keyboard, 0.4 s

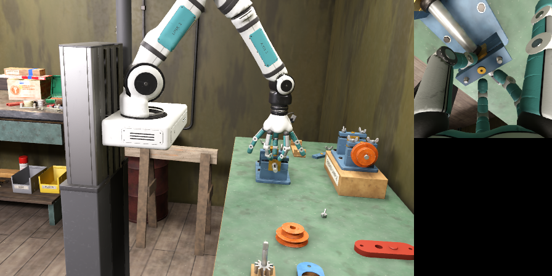R 258 427 1304, 0 100 0, -13 0 -99, 37, tips 0 -27 146, 99 -32 140, 16 21 147, -16 21 147, -89 -29 145. Base. Camera 528, 1 28 96, 100 -4 0

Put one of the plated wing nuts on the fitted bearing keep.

> r4 w1 index 10 -3 -9 middle 0 1 0 little -21 -7 -14
